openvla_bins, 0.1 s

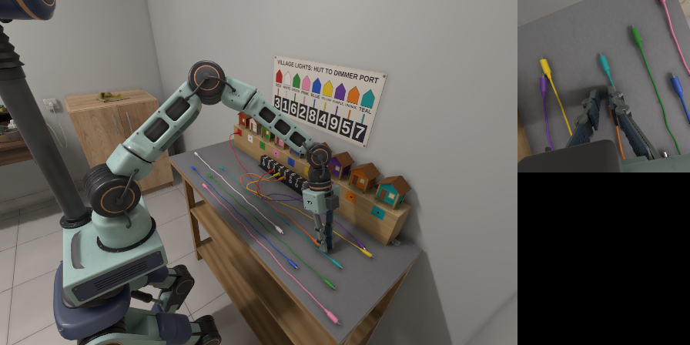R 209 219 738, 16 96 24, -84 26 -48, 17. Base. Camera 598, 2 -85 -53

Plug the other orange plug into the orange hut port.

124 126 131 128 128 128 31 128 128 128
